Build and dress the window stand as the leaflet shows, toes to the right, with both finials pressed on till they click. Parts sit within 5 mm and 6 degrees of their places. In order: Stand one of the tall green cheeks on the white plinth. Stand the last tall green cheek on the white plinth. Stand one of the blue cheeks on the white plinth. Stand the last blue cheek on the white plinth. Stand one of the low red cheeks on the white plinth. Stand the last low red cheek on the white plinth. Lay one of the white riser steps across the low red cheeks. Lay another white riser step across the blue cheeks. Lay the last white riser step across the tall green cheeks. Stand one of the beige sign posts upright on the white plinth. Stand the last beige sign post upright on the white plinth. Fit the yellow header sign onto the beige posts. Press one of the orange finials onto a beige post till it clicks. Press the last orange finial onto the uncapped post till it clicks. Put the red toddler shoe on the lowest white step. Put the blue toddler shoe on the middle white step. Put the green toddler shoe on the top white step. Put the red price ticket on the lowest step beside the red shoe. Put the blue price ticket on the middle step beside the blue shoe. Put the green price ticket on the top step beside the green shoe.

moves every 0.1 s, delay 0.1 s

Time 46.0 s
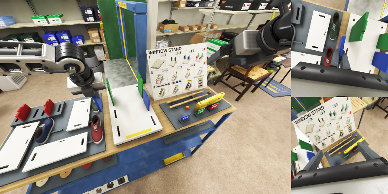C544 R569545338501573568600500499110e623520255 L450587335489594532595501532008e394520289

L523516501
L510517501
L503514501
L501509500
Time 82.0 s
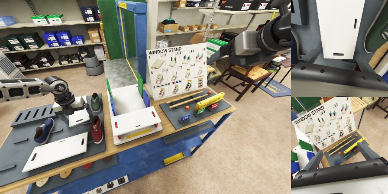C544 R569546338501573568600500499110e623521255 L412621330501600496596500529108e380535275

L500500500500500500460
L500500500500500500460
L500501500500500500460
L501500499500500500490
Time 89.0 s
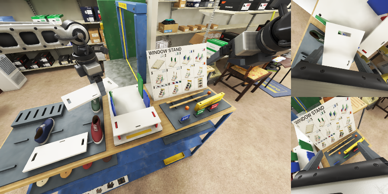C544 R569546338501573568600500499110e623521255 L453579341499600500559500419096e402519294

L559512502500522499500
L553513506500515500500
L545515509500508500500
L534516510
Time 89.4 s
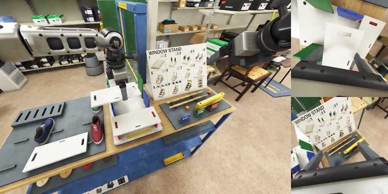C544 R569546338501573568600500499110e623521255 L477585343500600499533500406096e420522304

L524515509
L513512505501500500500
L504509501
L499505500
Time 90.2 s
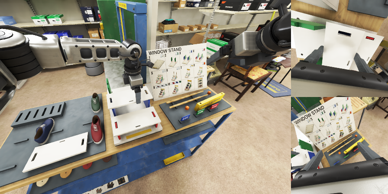C544 R569546338501573568600500499110e623521255 L486593345500600500532500405096e427526306

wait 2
L500501501
L500503501
L500505500
L500506499
L500506499
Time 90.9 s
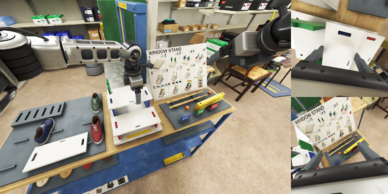C544 R569546338501573568600500499110e623521255 L486595346500600500532500405096e427527306

L500504500
hold
hold
L500500500500500500500
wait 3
L500500500500500500510
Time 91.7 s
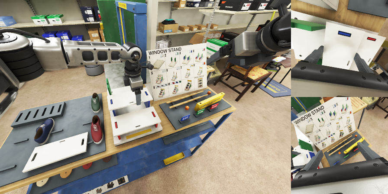C544 R569546338501573568600500499110e623521255 L486595346500600500532500405096e427527306

L500500500500500500509
hold
hold
L500498500500500500504
L500493500
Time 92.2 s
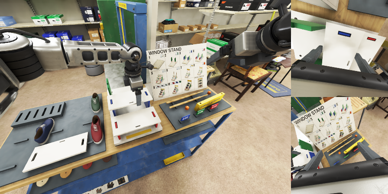C544 R569546338501573568600500499110e623521255 L486595346500600500532500405105e427527306

L496489498
L488490492
L477493484
L463495475499500500500
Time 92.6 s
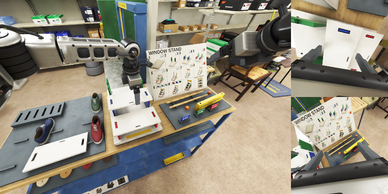C544 R569546338501573568600500499110e623521255 L483591343500600500532500405109e420525304

L453496467498500499500
L449498463498500499500
L447500461497499499500
L448504461495499499500
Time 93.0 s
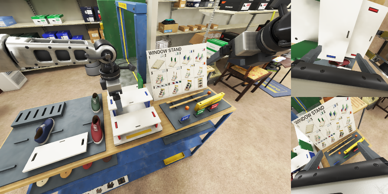C544 R569546338501573568600500499110e623521254 L462590329501600498532498405109e397524292

L449508462494500499500e457505459
L449512463494500499500
L448516463496500499500
L448519463497500500500
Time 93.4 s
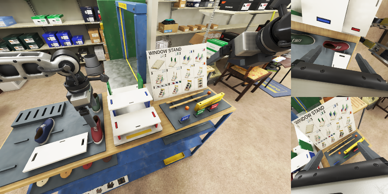C544 R569546338501573568600500499110e623521254 L439594312504600491533491406109e378528271

L453518467497500500500
L464515474
L476513482
L488511491499500500500
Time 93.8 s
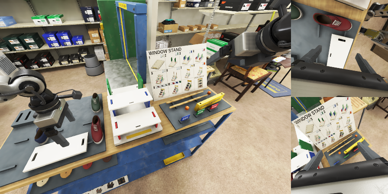C544 R569546338501573568600500499110e623521255 L421601299504599489533488406109e370534253

L496508497
hold
L500501500
hold
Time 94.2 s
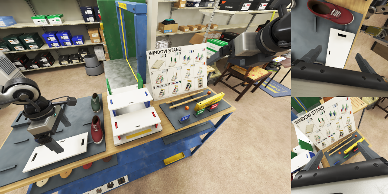C544 R569546338501573568600500499110e623521255 L419604298505599488533487406109e370534252

hold
L501511499499500500500
L501523497498500500500
L500531496498500500500
L501532496
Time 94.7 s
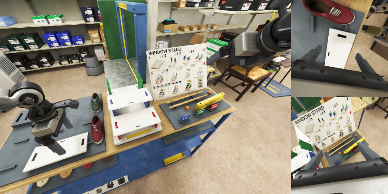C544 R569546338501573568600500499110e623521255 L419611297504599486533485407109e371536254

L501524496
L500513498
L500506499
hold
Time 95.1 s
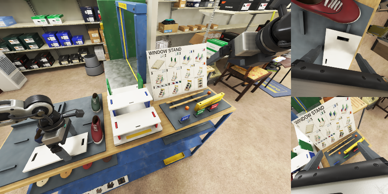C544 R569546338501573568600500499110e623521255 L420620296504599485533485407109e371537256

hold
hold
L500500500500500500460
L500500500500500500460
L500501500499500500460
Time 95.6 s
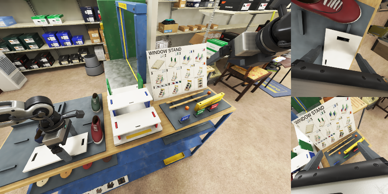C544 R569546338501573568600500499110e623521255 L420620296504599486533485407096e371537256

L500501500499500500490
L500501500500500500490
L500501500500500500490
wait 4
L500496500
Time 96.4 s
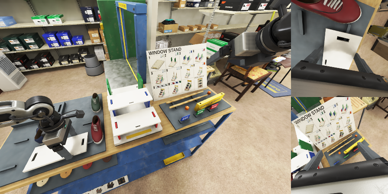C544 R569546338501573568600500499110e623521255 L420620296505599485533485407096e371537256

L501491501500498500500
L502485505500492502500
L503481509499484503500e501493506
L505475515499475504500e503491509
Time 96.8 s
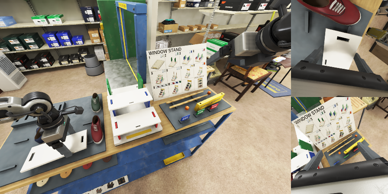C544 R569546338501573568600500499110e623521255 L420614298504599486545485412096e371536256

Re499499500 L507471519500467505500e504491511
L508469521500464505500e504491512
L508469521500463505500e506489514
L510470522500462505500e509489519
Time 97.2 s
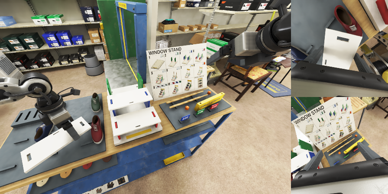C544 R569546338501573568600500499110e623520254 L424600307504599488584490447096e373531262

L511472524500462505500e509489519
L513474526500462505500
L515476527500462505500
L518479528500463504500
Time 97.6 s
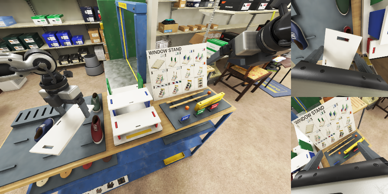C544 R569546338501573568600500499110e623520254 L430589318503599490600497503096e379526271

L520481530501463504500
L521484532501463504500
L523486533501463503500e525486527
L523489533502463503500
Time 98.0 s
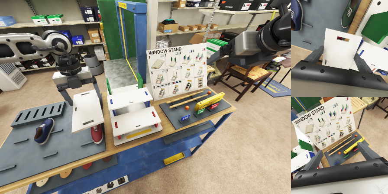C544 R569546338501573568600500499110e623520254 L439582332502600492583503556096e389521283

L522490533502462503500
L521493533501462502500
L521495534502462502500
L521496533502462502500
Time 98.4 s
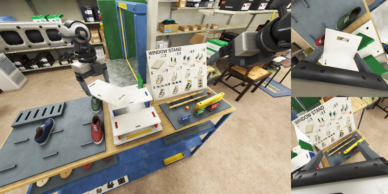C544 R569546338501573568600500499110e623520254 L449578346501600496538504593096e402518294

L521497532502463502500
L519499532502464501500
L517500530502467501500
L513502522502474501500
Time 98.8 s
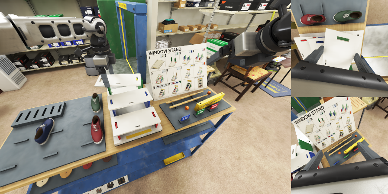C544 R569546338501573568600500499110e623520254 L458578360500600498484502599096e417518302

L509503514502483500500
L504505507501492500500
L501507503
L500506501
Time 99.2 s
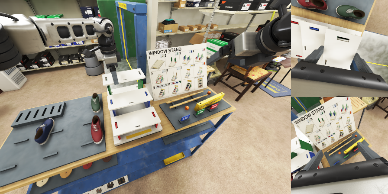C544 R569546338501573568600500499110e623520254 L460580364500600500468500595096e422520304

L500503500
hold
hold
L500500500500499500500
hold
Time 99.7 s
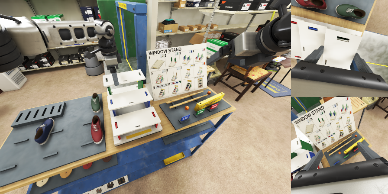C544 R569546338501573568600500499110e623520254 L460581364500600500468500595096e422520304

hold
L500497499
L500494499
hold
